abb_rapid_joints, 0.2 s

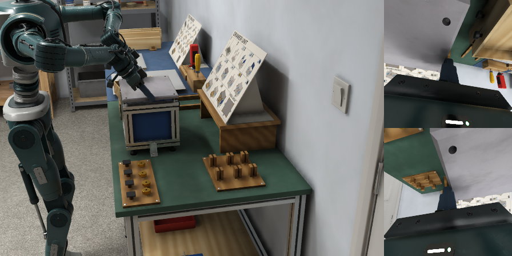R joints 101 73 -114 128 50 -60 -113, 467 -297 1058, 60 -1 -80, -1 100 -2, 0. L joints 91 10 -101 108 51 -88 -76, 464 -24 1059, 60 4 -80, -3 100 2, 0. Torso joints 505. Base. Camera 318 -1897 1641, 17 90 -41, 98 -19 -2
T_ROB_R: MoveAbsJ [101.0,73.2,-113.8,127.8,49.6,-60.1,-113.2], vmax, fine, tool0;
T_ROB_R: g_MoveTo 0.0;
T_ROB_L: MoveAbsJ [91.3,9.9,-101.3,107.6,51.4,-88.0,-76.4], vmax, fine, tool0;
T_ROB_L: g_MoveTo 0.0;
Set_torso [504.6];
Set_base [0.0,0.0,0.0];

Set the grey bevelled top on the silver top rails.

T_ROB_R: MoveAbsJ [100.0,72.7,-113.6,128.5,49.6,-56.9,-112.6], vmax, fine, tool0;
T_ROB_R: g_MoveTo 1.2;
T_ROB_L: MoveAbsJ [90.4,9.4,-100.9,107.9,49.7,-85.3,-75.7], vmax, fine, tool0;
T_ROB_L: g_MoveTo 0.6;
Set_base [0.0,0.1,0.0];
